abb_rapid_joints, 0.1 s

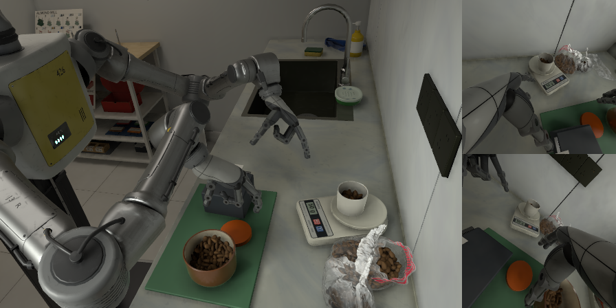R joints 62 41 -57 118 -140 98 -99, 547 -68 123, 0 0 -100, 100 -8 0, 104, tips 9 -11 133, 26 113 135, 7 113 135, -11 43 77. L joints 39 37 -24 109 63 -86 64, 638 131 148, -33 -56 -76, -93 7 36, 85, tips 9 10 133, 28 -143 117, 5 -40 74, -10 -38 68. Torso joints 763. Base. Camera 703 -651 686, -20 80 -57, 98 17 -10
T_ROB_R: MoveAbsJ [62.0,41.5,-56.6,118.4,-140.5,98.4,-98.9], vmax, fine, tool0;
T_ROB_R: g_MoveTo 103.7;
T_ROB_R: Set_thumb [8.6,-11.0,132.7];
T_ROB_R: Set_index [25.9,112.6,134.7];
T_ROB_R: Set_middle [7.0,113.5,135.3];
T_ROB_R: Set_ring [-11.1,43.5,77.3];
T_ROB_L: MoveAbsJ [39.0,37.1,-24.0,109.1,63.0,-86.2,64.2], vmax, fine, tool0;
T_ROB_L: g_MoveTo 85.1;
T_ROB_L: Set_thumb [8.7,10.2,133.0];
T_ROB_L: Set_index [27.6,-142.5,116.9];
T_ROB_L: Set_middle [5.2,-39.8,74.3];
T_ROB_L: Set_ring [-10.3,-37.6,68.3];
Set_torso [762.8];
Set_base [0.0,0.0,0.0];

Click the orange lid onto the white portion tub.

T_ROB_R: Set_thumb [9.2,-10.6,133.1];
T_ROB_R: Set_index [26.0,112.2,134.8];
T_ROB_R: Set_middle [6.5,112.3,135.2];
T_ROB_R: Set_ring [-11.1,43.5,71.3];
T_ROB_L: g_MoveTo 85.3;
T_ROB_L: Set_thumb [8.8,9.9,133.1];
T_ROB_L: Set_index [26.8,-143.1,117.3];
T_ROB_L: Set_middle [5.2,-39.4,74.8];
T_ROB_L: Set_ring [-10.3,-37.6,68.2];
